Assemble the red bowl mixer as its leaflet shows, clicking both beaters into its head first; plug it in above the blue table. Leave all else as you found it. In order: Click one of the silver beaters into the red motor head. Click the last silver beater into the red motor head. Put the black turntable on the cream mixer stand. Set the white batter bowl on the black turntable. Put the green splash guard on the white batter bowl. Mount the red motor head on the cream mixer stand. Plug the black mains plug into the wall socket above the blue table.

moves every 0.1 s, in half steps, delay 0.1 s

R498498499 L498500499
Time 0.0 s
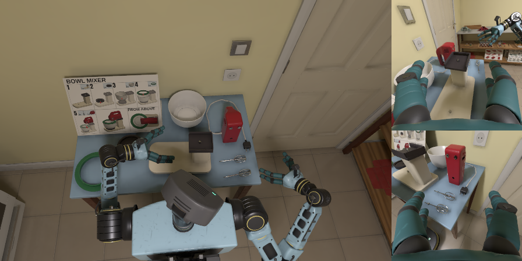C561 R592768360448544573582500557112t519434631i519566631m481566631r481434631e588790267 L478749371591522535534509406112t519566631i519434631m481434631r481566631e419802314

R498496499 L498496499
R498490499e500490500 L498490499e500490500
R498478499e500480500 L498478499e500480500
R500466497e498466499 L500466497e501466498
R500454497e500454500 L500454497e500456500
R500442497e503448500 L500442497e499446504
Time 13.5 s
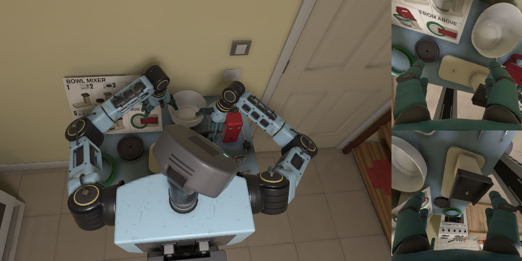C561 R519749394462592488533501406112t519434631i519566631m481566631r481434631e596712350 L470741409496600509593500536112t519566631i519434631m481434631r481566631e416700353

B499473486
B499462480
B498454475
B498448472
B498444470
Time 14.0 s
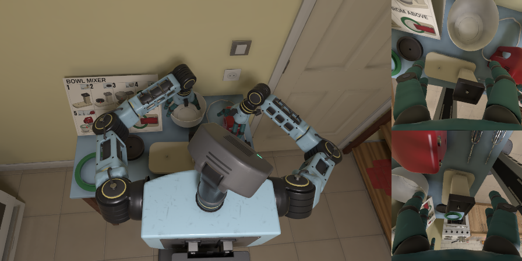C561 R546749393461592490526501404112t519434631i519566631m481566631r481434631e616712344 L498741411497600509596500530112t519566631i519434631m481434631r481566631e437700359

B498443470
B498446471
B498451473
B498458477
B499467482
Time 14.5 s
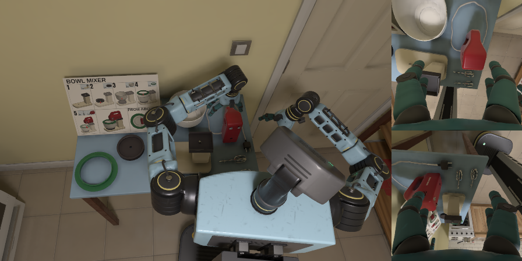C561 R588749388460592495516501401112t519434631i519566631m481566631r481434631e652712332 L542741412497600510598501519112t519566631i519434631m481434631r481566631e475700366

B499478488
B500490495
hold
hold
hold
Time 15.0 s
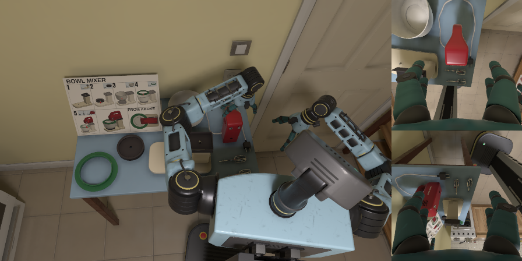C561 R597749386460592496513501401112t519434631i519566631m481566631r481434631e663712328 L552741411498600510599500516112t519566631i519434631m481434631r481566631e488701367

L505498497500500500500
hold
hold
hold
hold
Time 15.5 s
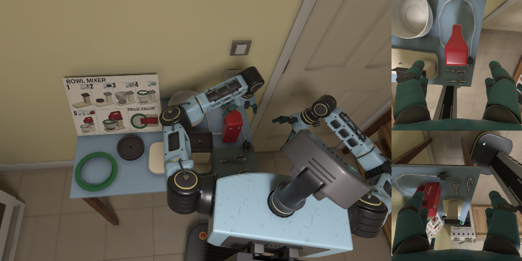C561 R598749386460592496513501401112t519434631i519566631m481566631r481434631e664712327 L553741411498600510599500516112t519566631i519434631m481434631r481566631e489700368

L494522501t500497500i500503500m500503500r500497500
L496546502500502500500t500495502i500507503m500508503r500493503
L498574506500504500500t500496500i500504500m500504500r500496500
L498592509t500496500i500504500m500504500r500496500
L495600509501504498500
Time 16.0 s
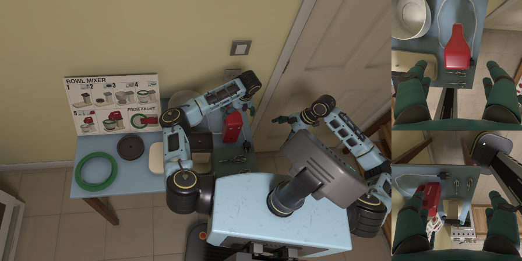C561 R598749386460592496513501401112t519434631i519566631m481566631r481434631e664712327 L552748412498600509599500515107t519562632i519439632m481439632r481561632e489703367

L494602508t500497499i500502499m500503499r500498499
L494596508t500496499i500503499m500503499r500497499
L495590506i500503499m500503499r500497499e513526490
L499578504t500496500i500504500m500504500r500496500
L499562504t500494501i500508501m500508501r500492501
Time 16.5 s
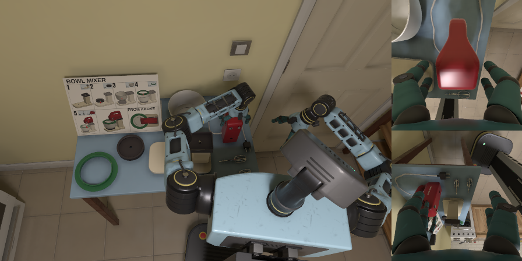C561 R598749386460592496513501401112t519434631i519566631m481566631r481434631e664712327 L552768414499600509599500514097t519556631i519443631m481443631r481557631e490710364

L499542502t500488501i500517502m500517502r500483502
Lt500499500i500501500m500501500r500499500
Lt500503499
Lt500496500i500501499m500501499r500499499
Lt500489500i500509499m500509499r500491499
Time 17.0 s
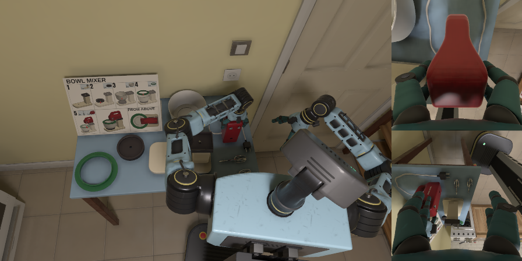C561 R598749386460592496513501401112t519434631i519566631m481566631r481434631e664712327 L552775415499600510599500514087t519552631i519449632m481449632r481551632e492712363

Lt500488500
Lt500490500i500511500m500511500r500490500
Lt500497500i500505500m500505500r500495500
L497498497t500488499i500519499m500520499r500481499
Lt500478497i500533494m500534494r500467494
Lt500475496i500537492m500538492r500462492
hold
Lt500476496
